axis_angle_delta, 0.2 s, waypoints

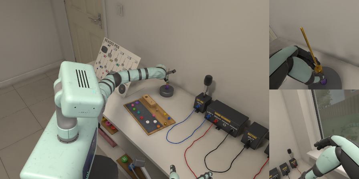R 433 -112 438, 36 82 -44, 93 -30 21, 81, tips 13 -10 103, 18 89 104, 3 90 105. L 410 776 105, 45 14 -88, 32 -95 1, 19, tips 14 -22 105, 20 -53 106, 5 -54 105. Base. Camera 318 -456 981, -8 78 -62, 99 10 0

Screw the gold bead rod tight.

right position: 0.1 0.0 0.0; rotation: -0.27 0.87 0.40 0.1
left position: 0.2 0.0 0.1; rotation: 0.02 0.01 1.00 24.8; gripper: 1.1; thumb: -0.1 -0.6 -0.1; index: 0.0 0.5 0.0; middle: 0.0 0.3 0.1
base: 0.0 0.0 0.0
